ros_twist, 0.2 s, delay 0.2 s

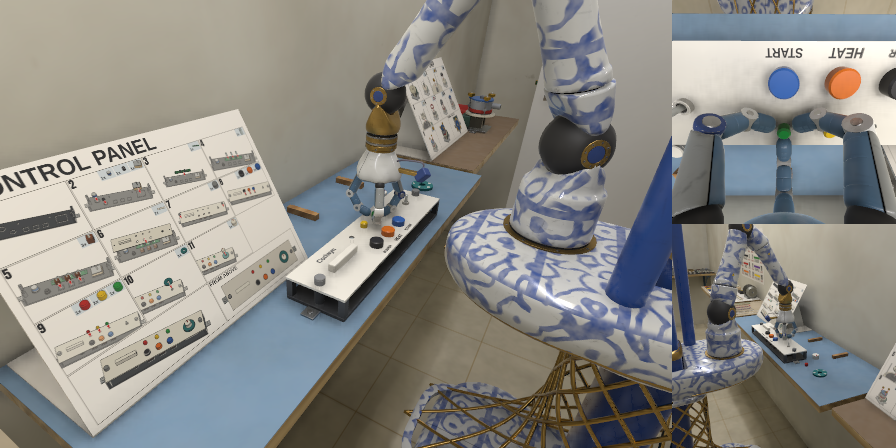R 376 89 43, 0 0 -100, 50 87 0, 21, tips 0 -19 132, 16 9 132, -16 9 132. Base. Camera 72 783 433, 44 -76 -48, -86 -51 3

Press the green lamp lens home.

twist: {linear: {x: 0.011, y: -0.022, z: 0.058}, angular: {x: 0.00, y: 0.00, z: 0.00}}
gripper: {position: 0.022}
thumb: {thumb_x: 0.000, thumb_y: -0.005, thumb_z: 0.000}
index: {index_x: 0.000, index_y: 0.000, index_z: 0.000}
middle: {middle_x: 0.000, middle_y: 0.000, middle_z: 0.000}
cmd_vel: {linear: {x: 0.000, y: 0.000}, angular: {z: 0.00}}
